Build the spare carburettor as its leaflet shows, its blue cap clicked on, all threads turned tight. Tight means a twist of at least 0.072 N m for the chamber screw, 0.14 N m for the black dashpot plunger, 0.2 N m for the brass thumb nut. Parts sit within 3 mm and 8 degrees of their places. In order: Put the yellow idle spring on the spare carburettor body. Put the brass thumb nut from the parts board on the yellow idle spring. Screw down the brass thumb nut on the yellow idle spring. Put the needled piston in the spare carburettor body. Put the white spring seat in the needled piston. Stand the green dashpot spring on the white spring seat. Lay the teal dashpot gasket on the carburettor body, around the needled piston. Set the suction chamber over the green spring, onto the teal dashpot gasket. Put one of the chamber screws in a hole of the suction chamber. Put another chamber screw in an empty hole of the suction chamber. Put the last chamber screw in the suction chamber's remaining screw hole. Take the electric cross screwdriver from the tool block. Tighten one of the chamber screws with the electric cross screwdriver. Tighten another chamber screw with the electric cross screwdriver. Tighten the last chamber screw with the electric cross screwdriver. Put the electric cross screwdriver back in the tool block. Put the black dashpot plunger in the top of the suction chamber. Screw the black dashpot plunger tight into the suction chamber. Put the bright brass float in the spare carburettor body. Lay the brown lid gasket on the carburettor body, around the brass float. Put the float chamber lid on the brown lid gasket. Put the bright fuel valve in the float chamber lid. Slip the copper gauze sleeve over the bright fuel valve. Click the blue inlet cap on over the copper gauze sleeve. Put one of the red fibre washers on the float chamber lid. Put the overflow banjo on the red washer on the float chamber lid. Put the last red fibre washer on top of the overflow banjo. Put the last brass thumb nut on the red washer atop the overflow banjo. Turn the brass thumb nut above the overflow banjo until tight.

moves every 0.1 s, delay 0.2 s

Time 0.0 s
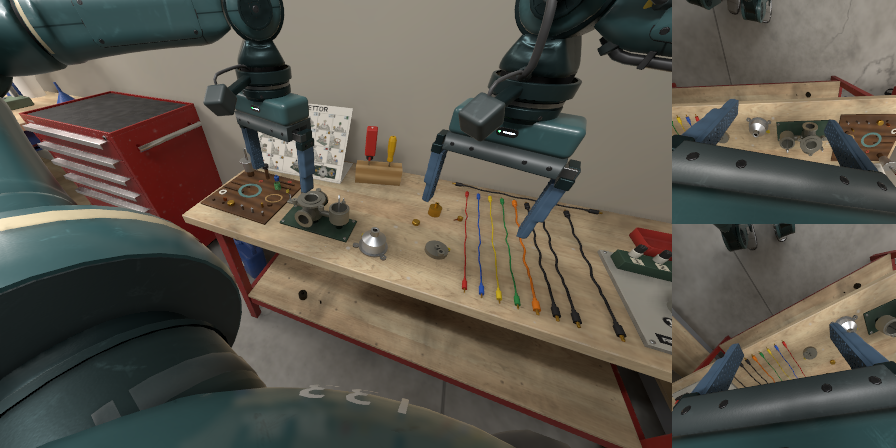C542 R546555316500600501421499562110e590509255 L477559344500600499421500561110e407510318 E538542

hold
R501500500
R506499499500501500500
R513498496500502499500
R522497494501503498500
R530496491501504498500
R537496487500505498500
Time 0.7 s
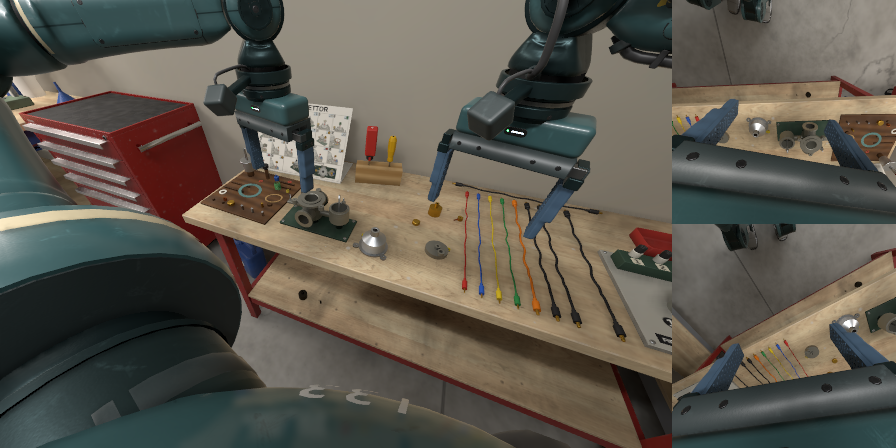C542 R549554315500600501422500563110e592509254 L477559344500600499421500562110e407510318 E538542

R542496483500506498500e523496473
R546496478501507498500e525495467
R549495473501508498500e527498463
R551497469500509498500e527501460
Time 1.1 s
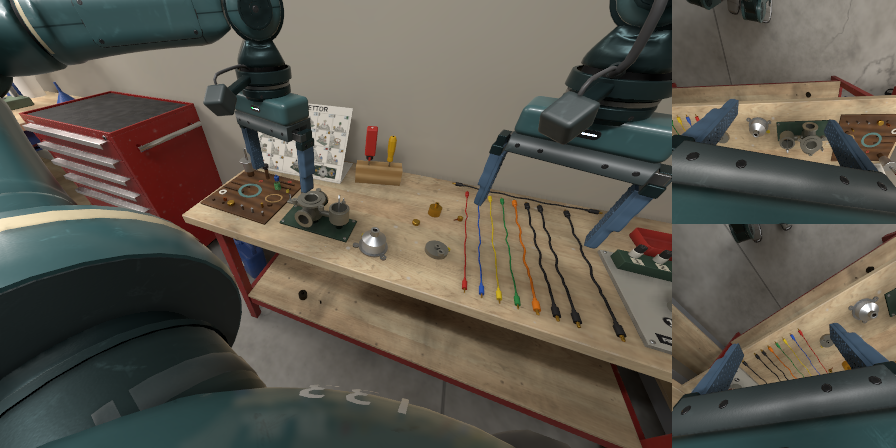C542 R564553309503600502427501569110e601508245 L477559344500600499421500562110e407510318 E538542

R551499464499509498500e525502456
R549501460499509499500e523504452
R545503457500509500500e521508450
R540505454500509500500e517510449
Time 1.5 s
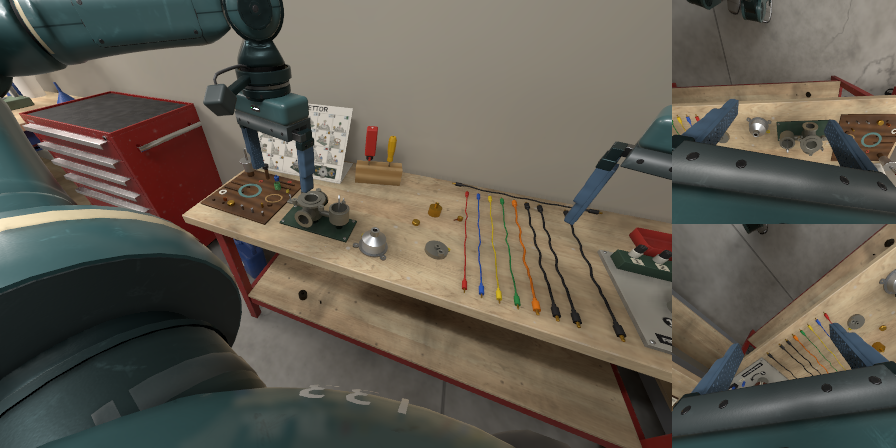C542 R586551296506600502437503578110e612508227 L477559344500600499421500562110e407510318 E538542

R535507453499509500500e513512450
R529509454499508501500e510515452
R524510456499508502500e506515454
R519511459499507502500e503515458
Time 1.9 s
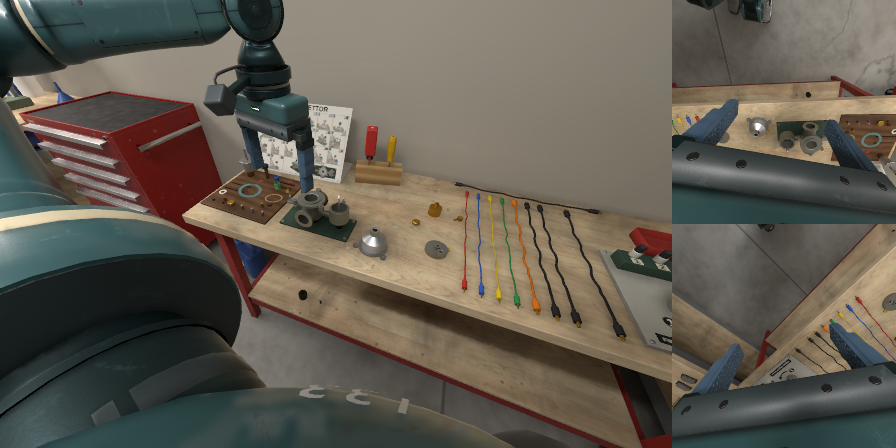C542 R604553276506600501448503585110e620513204 L477559344500600499421500562110e407510318 E538542

R514511463499506502500e501516462
R509511467500505502500e499516467
R506510472500504502500e497513472
R504509478500503502500
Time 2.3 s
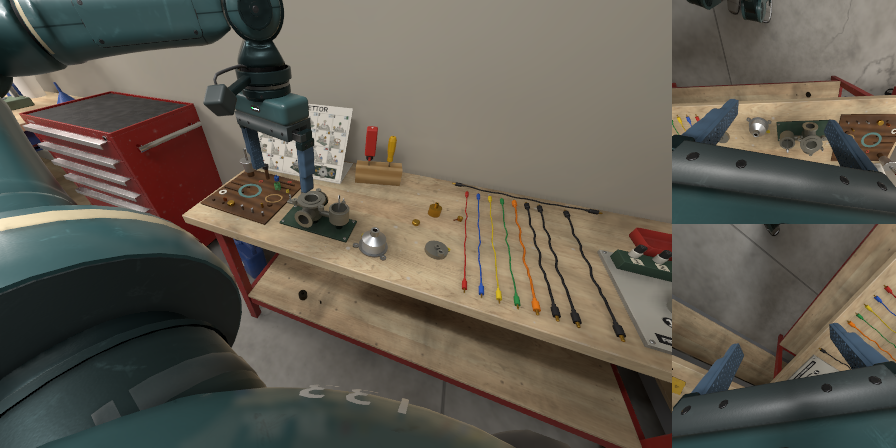C542 R613558258503600500457502590110e622520185 L477559344500600499421500562110e407510318 E538542

R502506484500503502500
R501504490
R500502495
hold
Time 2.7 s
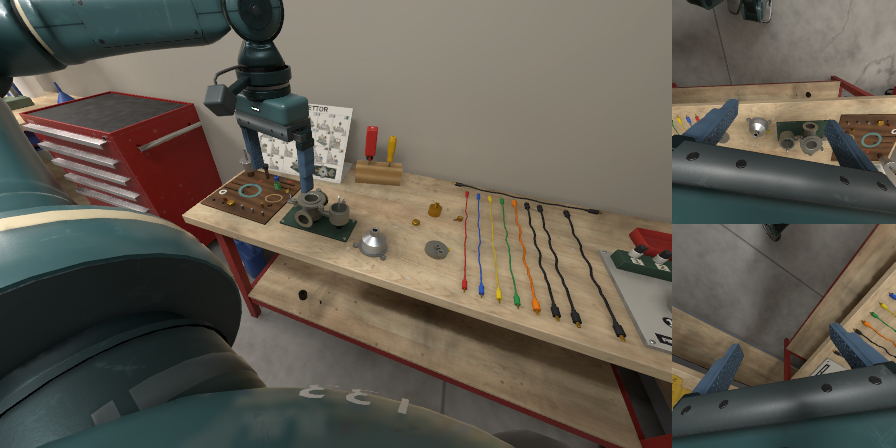C542 R615562248500600501462500593110e621525175 L477559344500600499421500562110e407510318 E538542

hold
hold
hold
L498500501500499500500
L496501503500498499500
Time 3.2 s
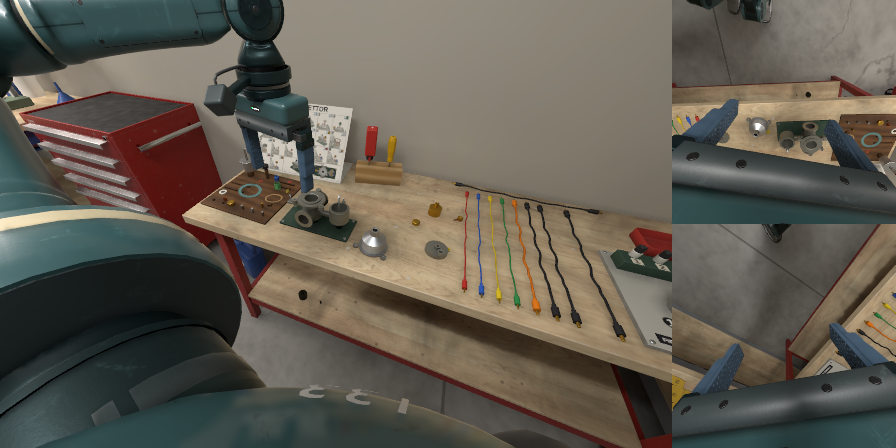C542 R615563246500600500463500593110e620526173 L477559344500600499421500562110e407510318 E538542

L495501504500498498500e495504497
L493502505500497498500e494503495
L492502505500496498500e493506496
L490504506499496498500e491510496
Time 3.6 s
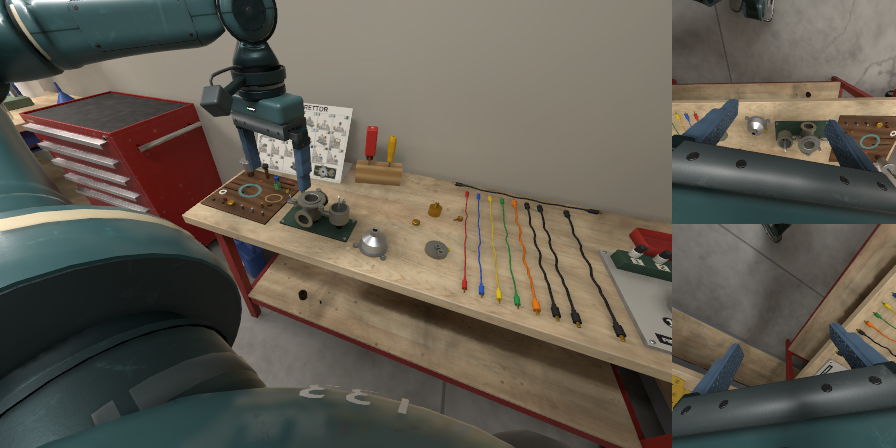C542 R615563246500600500463500593110e620526173 L475560345501600499420502559110e406512317 E538542

L489505507499496497500e492511496
L489506507499495496500e492513496
L490507507498495496500e491514496
L491509507498496496500e492517498
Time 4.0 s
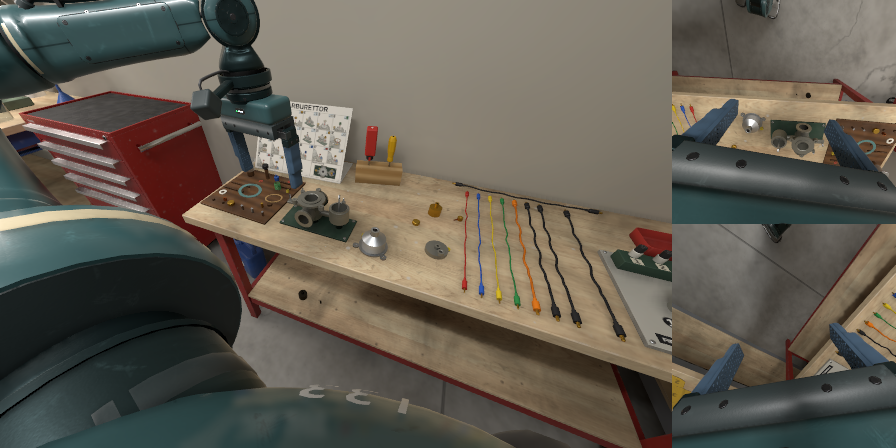C542 R615563246500600500463500593110e620526173 L471561348506600498416506554110e402516315 E538542

L492511508498496496500e492518498
L493513507497496496500e493519499
L496514506497497496500e495520501
L499514506497499496500e497521503
